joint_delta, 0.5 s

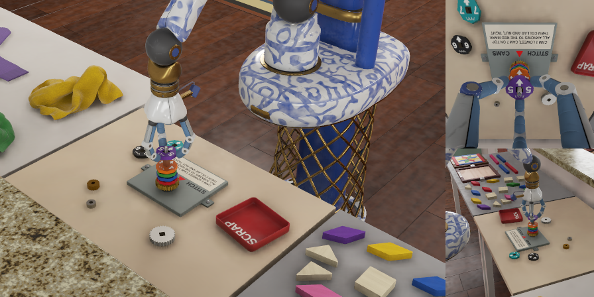R joints -7 34 -7 105 6 40 -64, 523 9 116, 1 0 -100, 50 87 1, 42, tips 0 -29 146, 25 14 146, -25 15 146. Torso joints 489. Base. Camera 1387 925 980, -62 -54 -56, -66 75 2

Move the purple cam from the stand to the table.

R560487498466495548443485t500515494i481489492m519489492 B500500500
